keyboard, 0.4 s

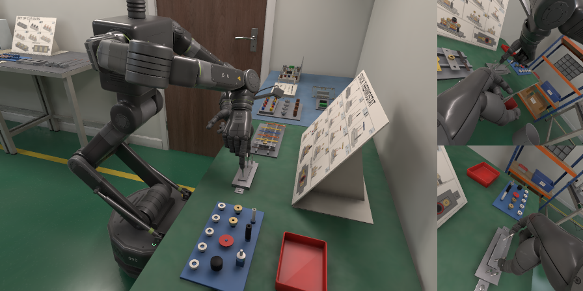R 81 429 673, 11 99 -9, -31 -6 -95, 37, tips 15 12 124, 15 83 125, 6 45 63, -10 43 56, -22 42 51. L -7 421 850, -67 21 -72, -73 0 68, 19, tips 15 -23 125, 15 -71 125, 6 -44 74, -10 -40 66, -21 -39 60. Base. Camera 491, 1 50 87, 100 -1 0

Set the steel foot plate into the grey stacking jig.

R> d2 f2 s1 i3 j4 x15
